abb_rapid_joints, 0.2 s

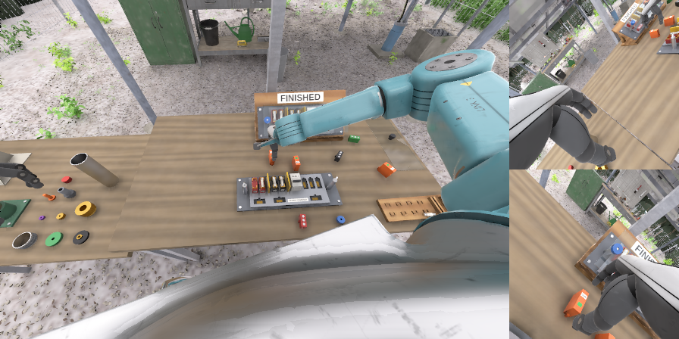R joints 90 44 -117 112 34 -67 103, 486 -214 88, 0 0 -100, 97 -24 0, 42, tips 15 7 125, 16 85 126, 6 43 74. L joints 63 99 -59 119 101 -51 -11, 388 400 263, 1 0 -100, -87 50 -1, 66, tips 15 -6 124, 21 -88 125, 4 -87 125. Torso joints 383. Base. Head -18 57. Camera 111 -22 586, 52 -17 -84, -31 -95 0
T_ROB_R: MoveAbsJ [90.0,43.7,-116.9,111.7,34.4,-67.0,103.4], vmax, fine, tool0;
T_ROB_R: g_MoveTo 42.1;
T_ROB_R: Set_thumb [15.2,6.9,124.8];
T_ROB_R: Set_index [15.8,84.5,125.6];
T_ROB_R: Set_middle [6.0,43.5,73.6];
T_ROB_L: MoveAbsJ [62.9,98.9,-59.1,119.3,100.5,-50.7,-10.8], vmax, fine, tool0;
T_ROB_L: g_MoveTo 66.3;
T_ROB_L: Set_thumb [15.1,-6.1,124.2];
T_ROB_L: Set_index [21.3,-87.5,125.0];
T_ROB_L: Set_middle [4.2,-87.3,125.0];
Set_torso [383.3];
Set_base [0.0,0.0,0.0];
Set_head [-17.9,56.9];

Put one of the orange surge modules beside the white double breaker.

T_ROB_R: MoveAbsJ [88.0,43.2,-117.0,108.2,32.9,-64.5,102.9], vmax, fine, tool0;
T_ROB_R: g_MoveTo 45.1;
T_ROB_R: Set_thumb [15.2,5.9,124.8];
T_ROB_R: Set_index [15.5,87.5,125.6];
T_ROB_R: Set_middle [6.0,43.5,74.8];
T_ROB_L: g_MoveTo 66.4;
T_ROB_L: Set_thumb [14.9,-6.2,124.2];
T_ROB_L: Set_index [21.3,-87.6,125.0];
T_ROB_L: Set_middle [4.3,-87.3,125.0];
